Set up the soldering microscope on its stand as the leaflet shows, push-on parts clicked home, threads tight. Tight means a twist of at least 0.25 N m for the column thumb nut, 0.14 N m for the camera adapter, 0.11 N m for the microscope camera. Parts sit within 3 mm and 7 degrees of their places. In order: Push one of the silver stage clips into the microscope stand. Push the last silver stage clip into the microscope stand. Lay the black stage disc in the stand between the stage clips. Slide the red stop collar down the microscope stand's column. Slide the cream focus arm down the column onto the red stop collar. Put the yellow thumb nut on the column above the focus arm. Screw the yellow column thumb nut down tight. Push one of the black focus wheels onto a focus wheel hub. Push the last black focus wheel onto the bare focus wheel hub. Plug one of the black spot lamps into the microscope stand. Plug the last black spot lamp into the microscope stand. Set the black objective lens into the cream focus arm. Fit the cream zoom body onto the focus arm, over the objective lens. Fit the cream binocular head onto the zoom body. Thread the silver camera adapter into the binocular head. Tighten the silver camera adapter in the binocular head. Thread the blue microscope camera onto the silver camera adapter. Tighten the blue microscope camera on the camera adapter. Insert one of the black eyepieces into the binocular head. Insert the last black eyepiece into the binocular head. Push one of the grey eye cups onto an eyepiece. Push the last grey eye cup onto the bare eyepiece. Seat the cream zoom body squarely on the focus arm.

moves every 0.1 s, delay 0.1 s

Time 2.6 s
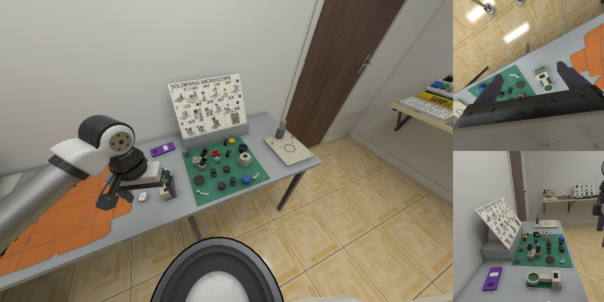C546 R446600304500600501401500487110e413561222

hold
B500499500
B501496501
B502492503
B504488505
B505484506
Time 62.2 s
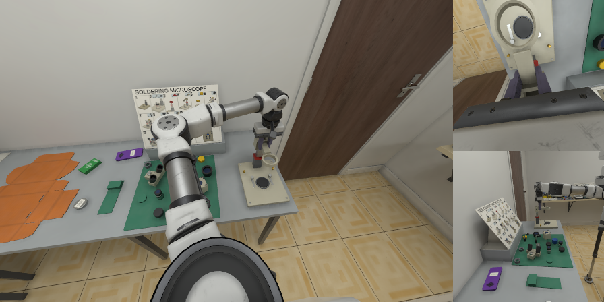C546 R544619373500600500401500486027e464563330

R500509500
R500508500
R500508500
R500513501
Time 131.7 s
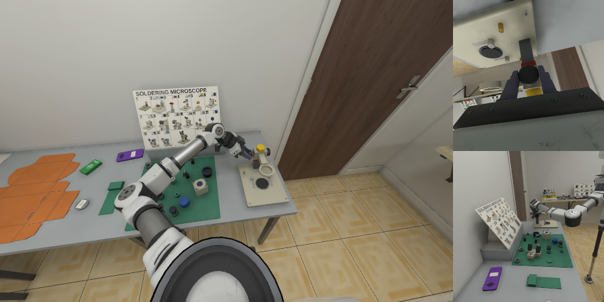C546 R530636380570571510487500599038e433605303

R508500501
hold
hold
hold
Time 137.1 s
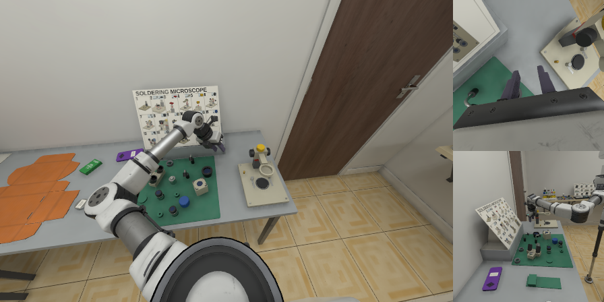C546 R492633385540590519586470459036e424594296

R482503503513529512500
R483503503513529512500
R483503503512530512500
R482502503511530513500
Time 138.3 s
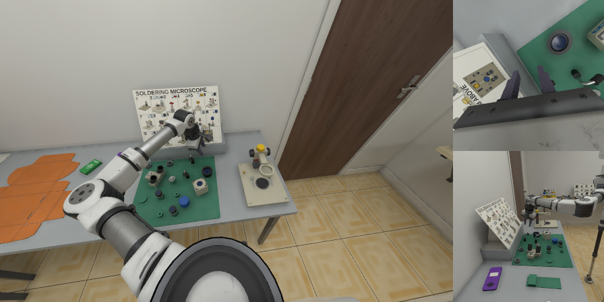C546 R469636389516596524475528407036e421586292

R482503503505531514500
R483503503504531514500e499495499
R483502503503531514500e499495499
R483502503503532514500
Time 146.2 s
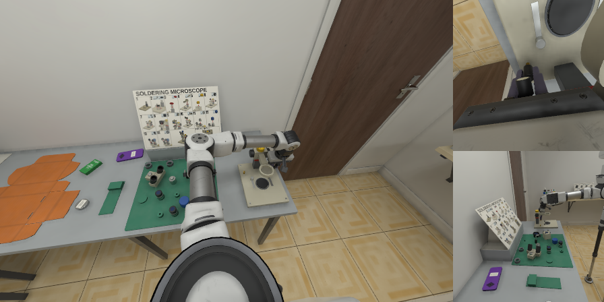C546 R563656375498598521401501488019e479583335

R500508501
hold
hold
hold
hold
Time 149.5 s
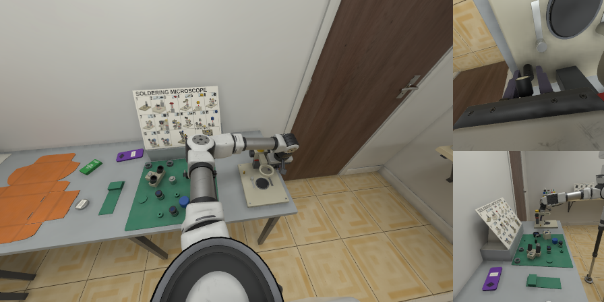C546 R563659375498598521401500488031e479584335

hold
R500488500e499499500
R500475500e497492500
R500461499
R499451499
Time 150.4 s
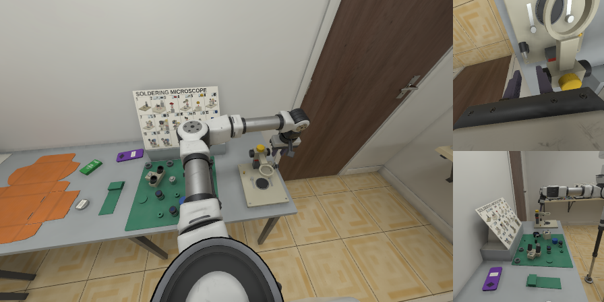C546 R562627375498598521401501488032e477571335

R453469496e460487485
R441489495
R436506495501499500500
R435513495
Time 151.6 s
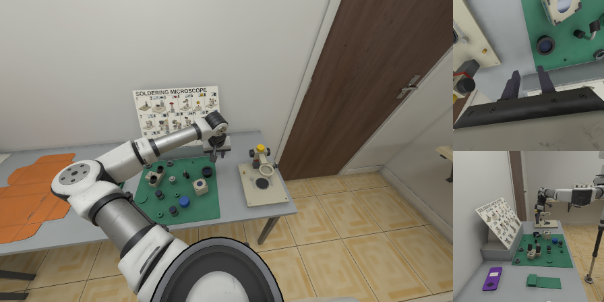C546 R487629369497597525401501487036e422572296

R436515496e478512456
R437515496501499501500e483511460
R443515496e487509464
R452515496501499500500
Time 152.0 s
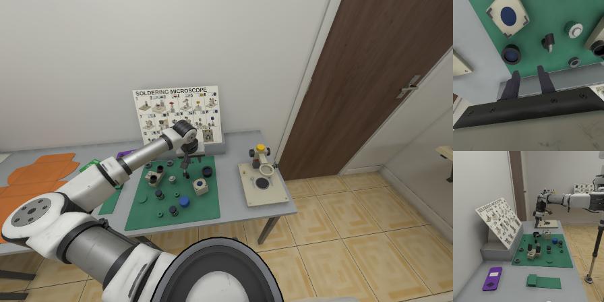C546 R460635368497596526401500487036e413575278

R470517498
R485519499
R496513500
hold
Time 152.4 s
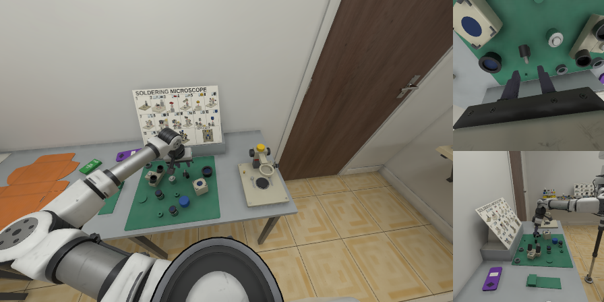C546 R448642367497596527401501486036e411579269

hold
hold
hold
R500509500
R500518500
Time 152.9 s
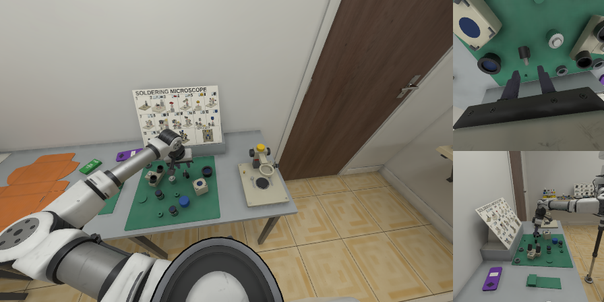C546 R448643367497596527401500486036e411580269

R501522500
R501521500
R500519500
R500517500
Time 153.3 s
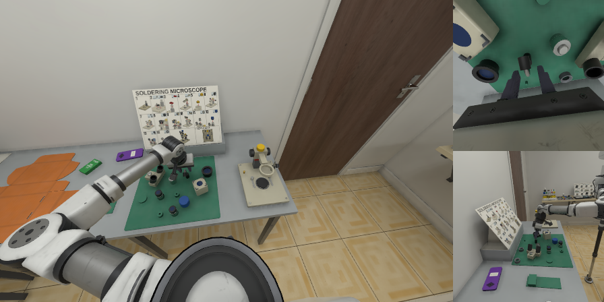C546 R449652367497596527401500486036e411583270

R500515500e501510499
R501515500e502512500
R500516500
R500515500
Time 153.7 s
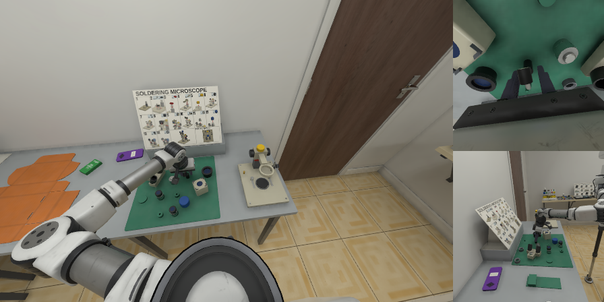C546 R449659367496596527401500486036e412588270

R500509500
hold
R500500500
R500500500500500500464
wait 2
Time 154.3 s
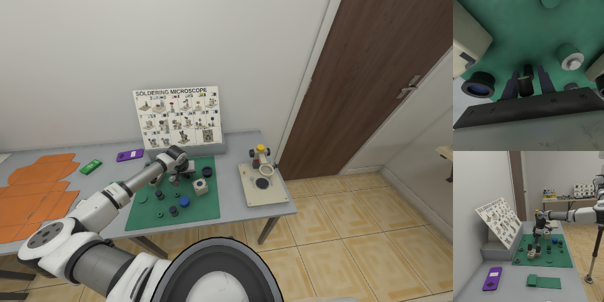C546 R449662367496596527401500486036e412590270

hold
hold
hold
hold
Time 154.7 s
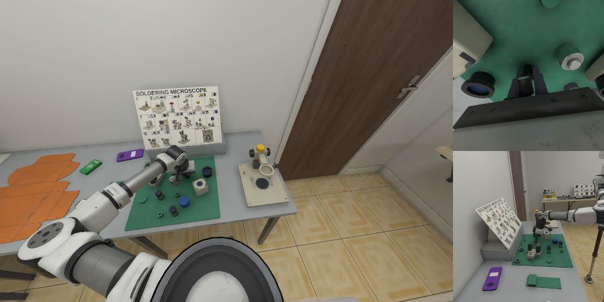C546 R449662367496596527401500486019e412590270

hold
R500490500
R501479500
R504467500
R512463500
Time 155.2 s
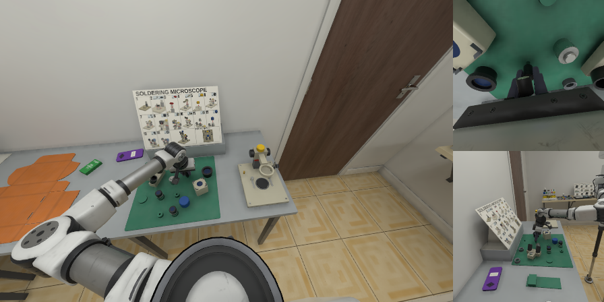C546 R449657367496596527401500486019e412588270

R530471502e503488515
R548484503499500500500e509495529
R558494503498500500500e513498537
R560498503e516502539
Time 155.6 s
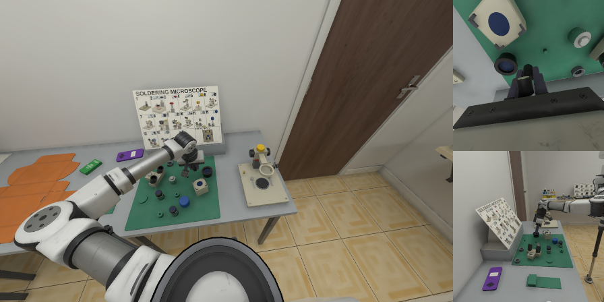C546 R464646368496596526401500486019e413583276

R560501503499500500500
R560502503498500499500
R559502503
R560501503e531506542
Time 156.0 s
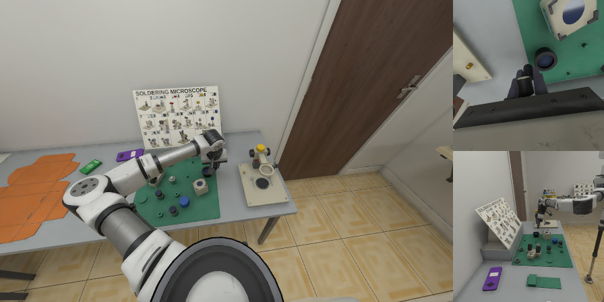C546 R489646369497597524401500486019e421583294

R560501503499500500500
R558501503498500500500
R552502503
R543504502499500499500
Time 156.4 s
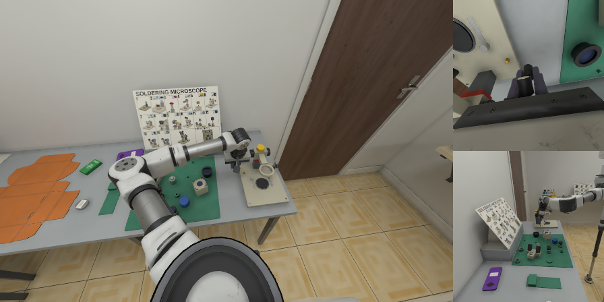C546 R514647370497598522401500485019e435585311

R527511502
R512515501
R503511500
R501504500
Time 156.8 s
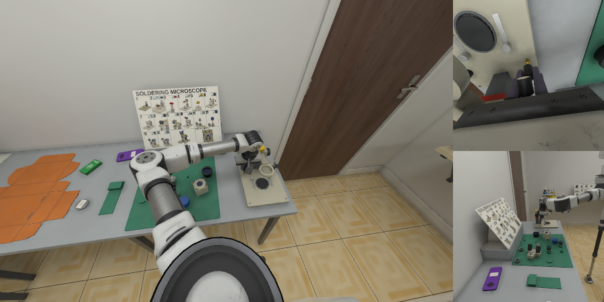C546 R524652371497598521401500485019e444587319

hold
hold
R499502499e500505499
R499505499
R500507500
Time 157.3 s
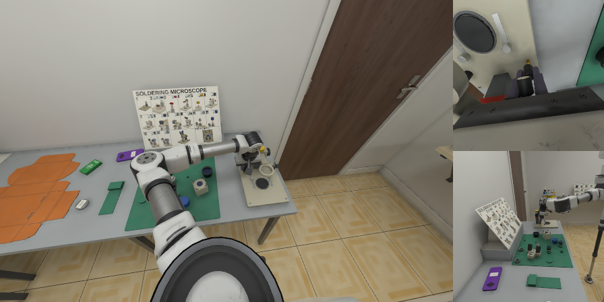C546 R524653370497598521401501485019e444588319

R500507500
R500507500
R500508500
R500509500
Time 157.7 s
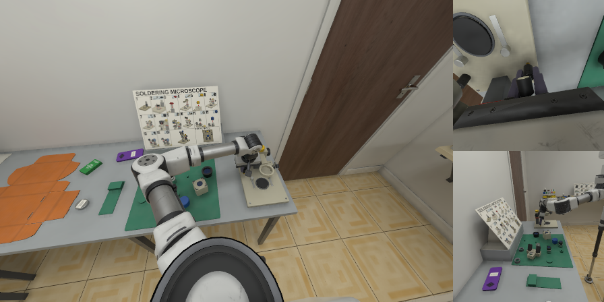C546 R524655370497598521401501485019e444590318

R500507500
R500504500
hold
hold
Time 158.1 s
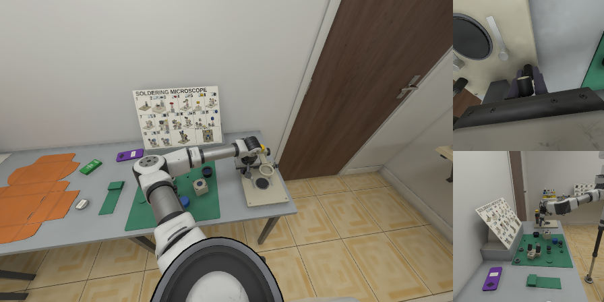C546 R524658370497598521401501485019e445591318

R500503500
R500504500
R500506501
R500508501
R500510501
R500511501
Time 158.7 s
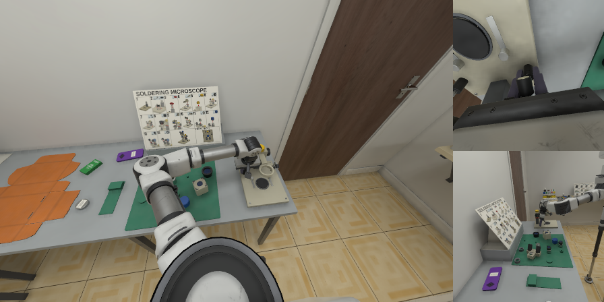C546 R524658371497598521401501485019e445591319

hold
R500511501
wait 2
R500508501
R500505501
R500503500
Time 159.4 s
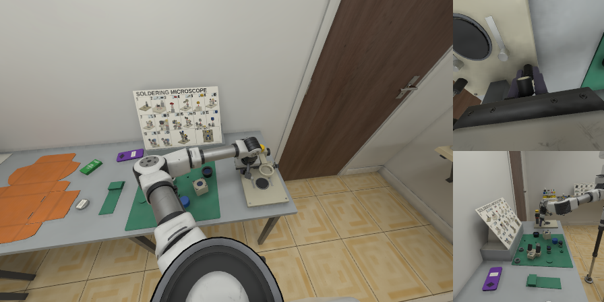C546 R524659371497598522401500485019e445591319

R500501500
R500499500
R500498500
hold
hold
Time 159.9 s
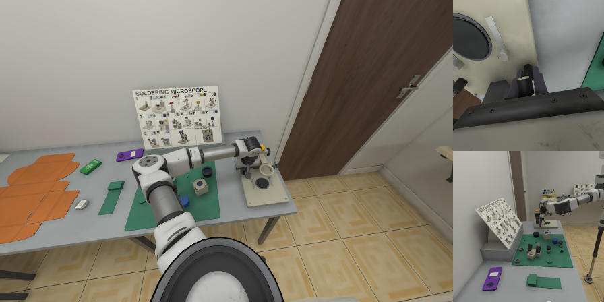C546 R524658370497598521401500485019e444591318

hold
hold
hold
hold
R500499500500500500512
hold
R500500500
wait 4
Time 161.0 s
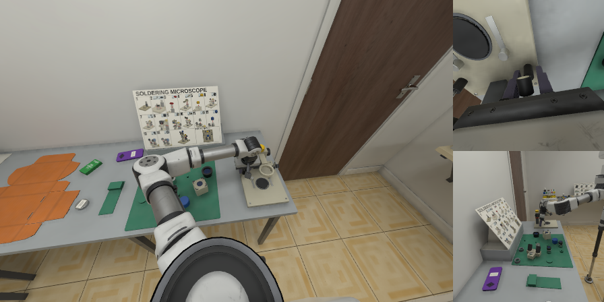C546 R524658370497598521401501485031e444591318

hold
R500490500
R500478499
R500466499e498486501
R500458499e498483501
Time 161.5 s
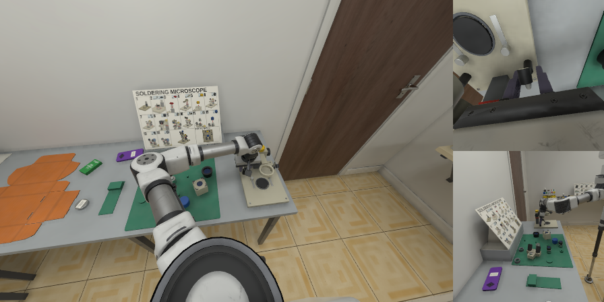C546 R524652370497598521401501485031e444588318

R500450499e499475502
R496448499499499500540e499473501
R481459499497493499540e490482493
R464477501496487497540
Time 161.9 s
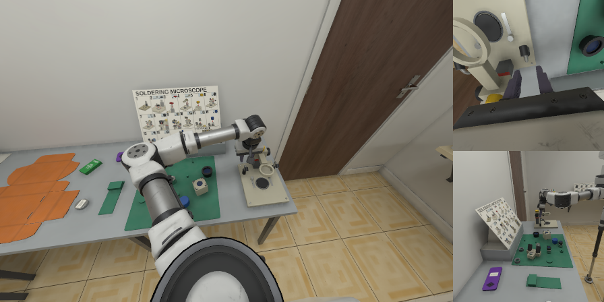C546 R523631370497598520401501484031e443579319

R451498502495483496540
R446511502494481496540
R444519502493480497500
R445519502493481498500e479515474
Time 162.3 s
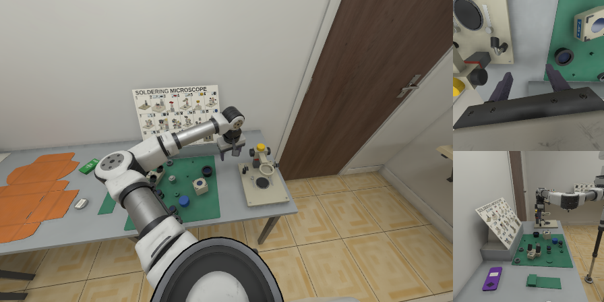C546 R502630370499599512409504459075e433578309

R446519502493481498500
R450519502494482498500
R460523502496486499500
R472524501497490500500
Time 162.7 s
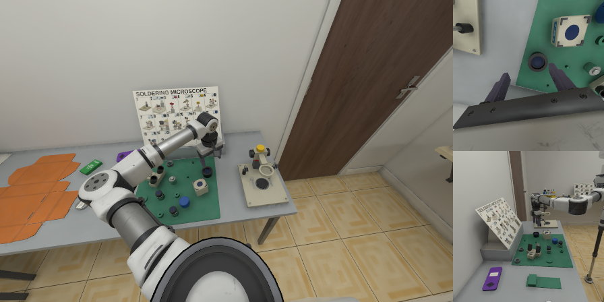C546 R480640371500600503423502437079e425585299

R486524500
R496521500
R500513500500500500500
hold
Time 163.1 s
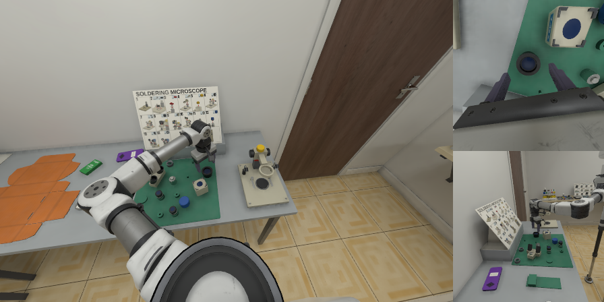C546 R475650371500600500427500432079e423589296

hold
hold
R500507500
R500514500
R501516500
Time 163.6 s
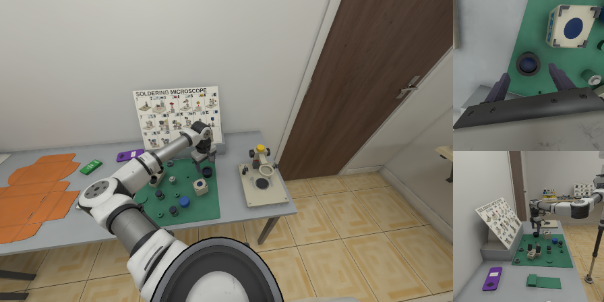C546 R475651371500600500427500432079e424590296

R501514500
R500513500
R500512500
R500507500
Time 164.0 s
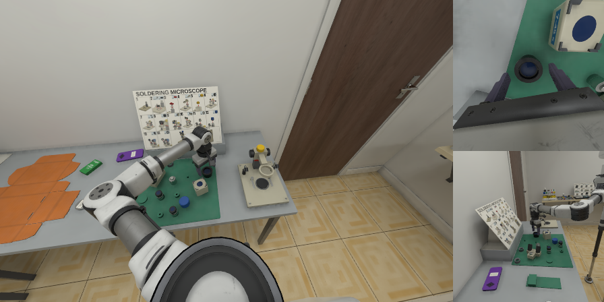C546 R475657371500600500427500432079e424593296

hold
R500500500
R500500500500500500460
R500500500500500500460
R500500500500500500460
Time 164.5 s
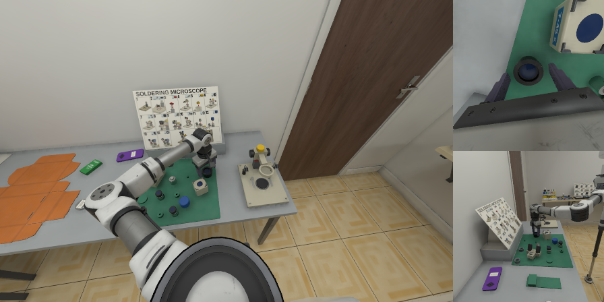C546 R475659371500600500427500432079e424593296

hold
R500500500500500500460
R500500500500500500460
R500500500500500500490
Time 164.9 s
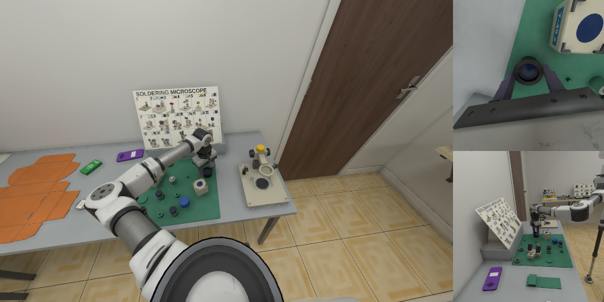C546 R475659371500600500427500432057e424593296

R500500500500500500490
R500500500500500500490
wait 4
R500489500
R501477500e498493500
R506464499500501500500
R514458497500504500500
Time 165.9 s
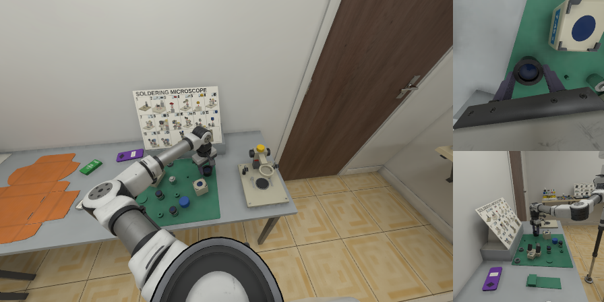C546 R475655371500600501427500432057e424592296

R530459493500508500500
R545466489500511500500
R554473487499514500500
R557476486499515500500
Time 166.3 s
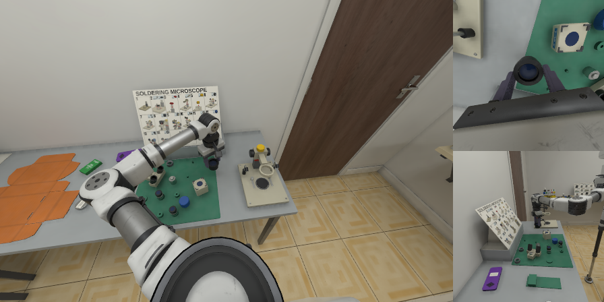C546 R487638369500600501420501439057e426584301

R558477486500515500500e524490528
R558478486500514500500e528493529
R558478487500515500500
R558477487500515499500
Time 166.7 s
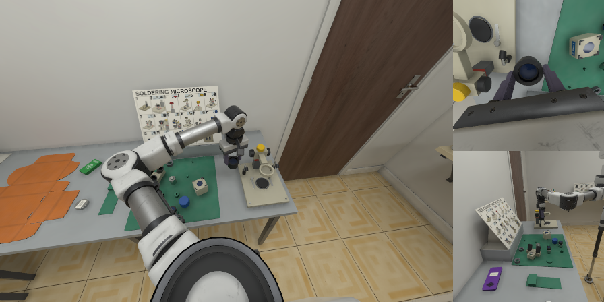C546 R511628363500600500409500458057e436579313

R557478486500515499500
R555480487500514500500
R548488489500512500500
R539499491500510500500
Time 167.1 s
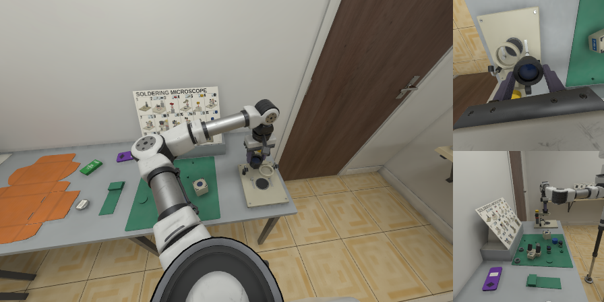C546 R535620357500600501402500479057e452574324

R522511495
R507517498500502499500
R500513500
R499505500
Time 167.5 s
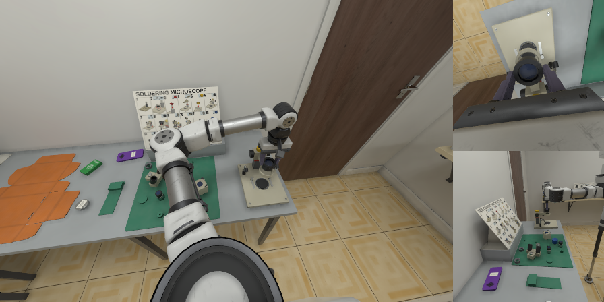C546 R546623354500600500401500488057e459575329

hold
hold
R500502500
R500504500500499500500
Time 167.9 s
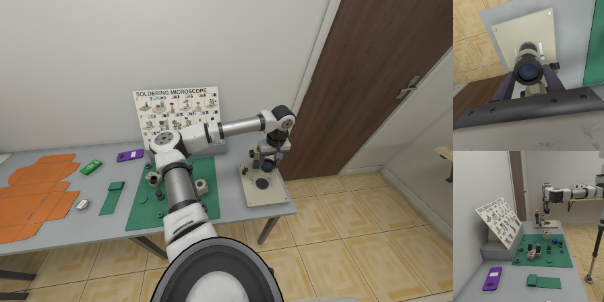C546 R546624354501600500401501488057e459576329

R500506500
R500506500
R500507500
R500508500
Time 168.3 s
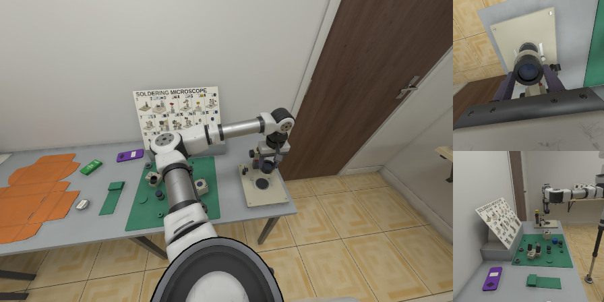C546 R546627354501600500401501487057e459577328

R500511500
R500514500
R500511500
R500507500
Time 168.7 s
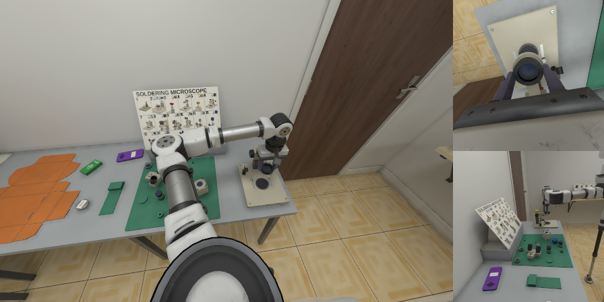C546 R546632354501600500401501487057e459579328

R500503500
R500501500
hold
hold
R500502500500500500511
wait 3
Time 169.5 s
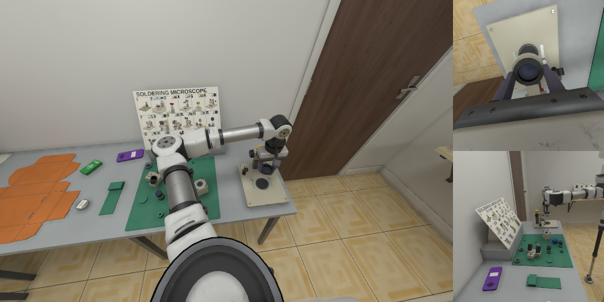C546 R546633355501600500401501487057e459580328

hold
R500500500
hold
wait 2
R500490500
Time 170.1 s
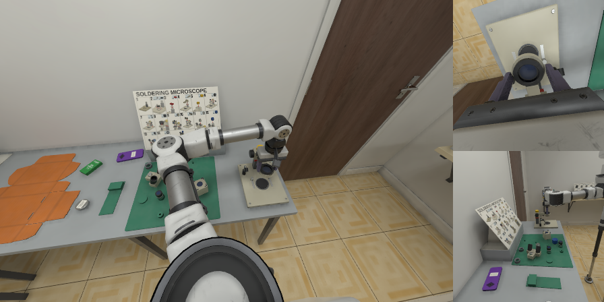C546 R546633354501600500401501487068e459580328

R499480500500499500512e499494500
R491476499500493500500
R480479498500486500500
R468490497500478500500
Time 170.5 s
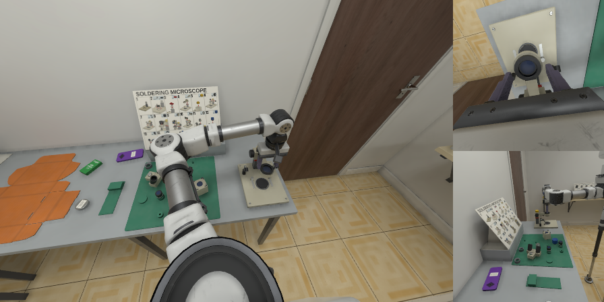C546 R545626354501600500401501483068e458577328

R461502496500472500500
R457509496500469500500
R455510496500468500500
R455510495499468500500
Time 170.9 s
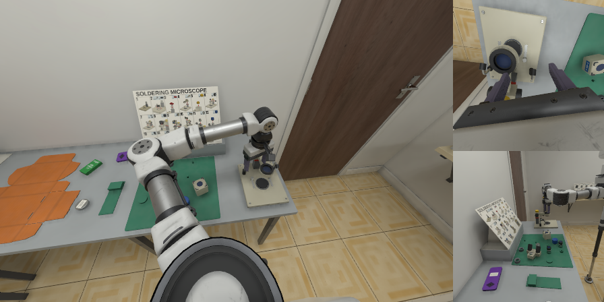C546 R529625353501600501415501448080e445577320

R456510495499468500500e468510470
R456510495500468500500
R455510496500468501500
R455510496500468501500
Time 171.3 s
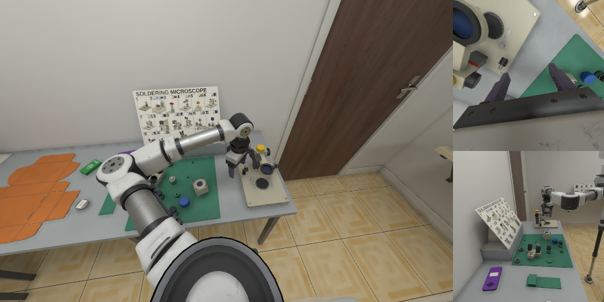C546 R510630351501600501448501415080e431580307

R456510496500468500500
R456510495500468500500
R456510495500468500500e481510465
R457510496500469500500
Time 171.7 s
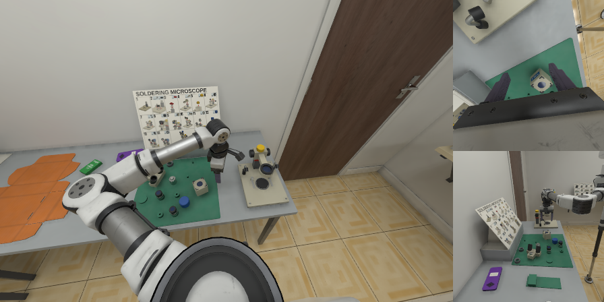C546 R491634349500600501493501400080e420583292

R459510497500470500500
R464509497500474500500
R471510497500479500500
R482514498500487501500
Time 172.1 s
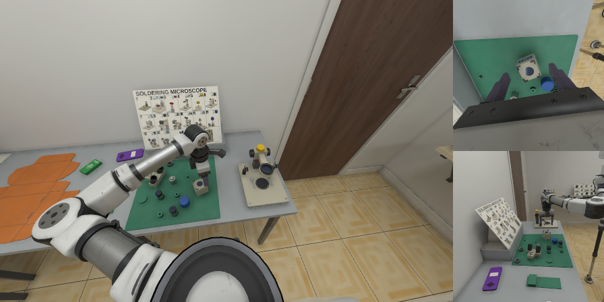C546 R474638348501600501535501406080e414586279

R491517499500494501500
R497512500
R499505500
R500500500500500500500
